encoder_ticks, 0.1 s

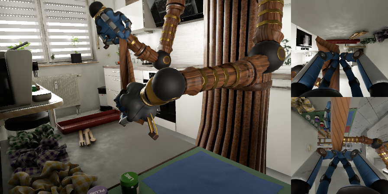R joints -8 17 16 117 65 -113 -98, 609 -38 1159, 8 86 -50, -67 42 61, 7, tips 0 -14 177, 6 -2 174, 1 13 175, -10 2 175. L joints 32 22 -41 74 78 -88 -134, 657 30 899, -9 -90 -44, 73 24 -64, 11, tips 0 16 177, 15 0 177, 0 -14 177, -13 0 177. Torso joints 493. Base. Camera 1007 630 1100, -58 -79 -22, -80 60 -5
1954,2236,2229,3381,2782,759,930,7,0,-14,177,6,-2,174,1,13,175,-10,2,175,2411,2294,1579,2890,2933,1043,520,11,0,16,177,15,0,177,0,-14,177,-13,0,177,493,0,0,2048

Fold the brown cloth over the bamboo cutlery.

1954,2236,2229,3381,2782,759,930,0,0,-6,173,-2,0,169,0,1,169,2,0,169,2411,2294,1579,2890,2933,1043,520,8,0,15,176,13,0,176,0,-12,176,-12,0,176,493,0,0,2048
